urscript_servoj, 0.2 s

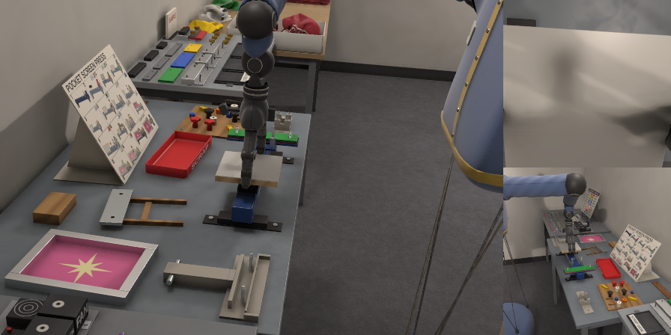R joints 99 36 -117 123 -68 -6 -95, 605 -148 112, 1 1 -100, -2 -100 -1, 144, tips 0 -85 178, 15 82 179, -15 82 178. Torso joints 773. Base. Camera 476 1348 801, 8 -90 -42, -99 -11 5
servoj([1.7261, 0.6290, -2.0363, 2.1420, -1.1804, -0.1074, -1.6576])
rq_move(14)
set_thumb([0.000, -0.085, 0.178])
set_index([0.015, 0.082, 0.179])
set_middle([-0.015, 0.082, 0.178])
set_torso([0.773])
set_base([0.000, 0.000, 0.0000])

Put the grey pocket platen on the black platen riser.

servoj([1.7177, 0.6288, -2.0387, 2.1387, -1.1771, -0.1166, -1.6617])
rq_move(38)
set_thumb([0.000, -0.058, 0.183])
set_index([0.015, 0.059, 0.183])
set_middle([-0.015, 0.060, 0.182])
set_base([0.000, 0.000, 0.0003])
